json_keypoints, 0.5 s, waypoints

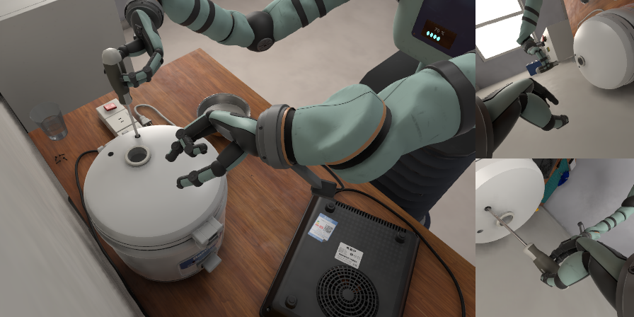R 684 -276 395, 97 24 -8, -24 97 -5, 24, tips 14 21 104, 20 57 105, 5 56 105. L 724 -47 427, 85 -25 -47, 28 96 0, 15, tips 13 -20 104, 13 -59 105, 5 -37 62. Camera 834 185 778, -39 -45 -80, -76 65 1
{"right": {"points": [567.5, -304.9, 404.5, 688.9, -297.2, 395.8, 678.3, -255.0, 393.7], "thumb": [13.8, 20.6, 104.3], "index": [20.2, 57.2, 105.0], "middle": [5.5, 56.4, 105.2]}, "left": {"points": [622.0, -16.7, 482.7, 728.7, -29.6, 426.5, 718.7, -63.6, 426.5], "thumb": [12.8, -19.9, 104.4], "index": [12.6, -59.0, 105.0], "middle": [5.0, -36.8, 62.5]}}

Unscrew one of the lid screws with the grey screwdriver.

{"right": {"points": [586.5, -220.5, 411.3, 688.4, -284.0, 396.9, 700.1, -258.1, 394.5], "thumb": [17.1, 35.8, 100.1], "index": [19.1, 49.2, 102.8], "middle": [5.4, 49.2, 102.0]}, "left": {"points": [621.7, -16.9, 483.3, 728.3, -29.9, 427.0, 718.4, -63.6, 427.0], "thumb": [13.0, -19.9, 104.4], "index": [12.4, -59.2, 105.0], "middle": [5.0, -36.7, 62.8]}}
